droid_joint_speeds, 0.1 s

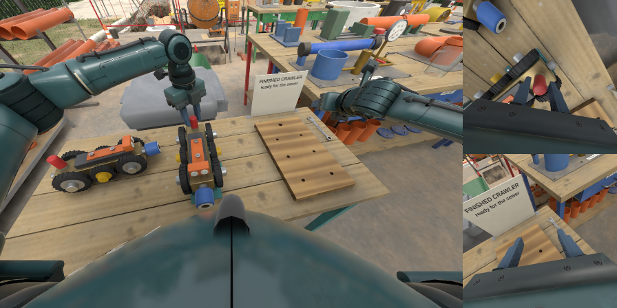R joints 81 67 -84 118 35 -66 -108, 561 -317 1006, 81 -14 -58, -17 -99 0, 68. L joints 90 28 -85 81 89 -95 -77, 531 131 971, 1 0 -100, 77 -64 1, 35. Torso joints 371. Base. Head 0 50. Camera 106 0 1295, 64 0 -77, 0 -100 0

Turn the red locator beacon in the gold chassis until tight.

[-0.01, 0.00, 0.00, 0.00, -0.01, 0.00, 0.01, 0.38, 0.01, -0.01, -0.03, -0.05, 0.04, 0.00, 2.18, 0.68, 0.003, 0.000, 0.000, 0.00, 0.00, 0.00]
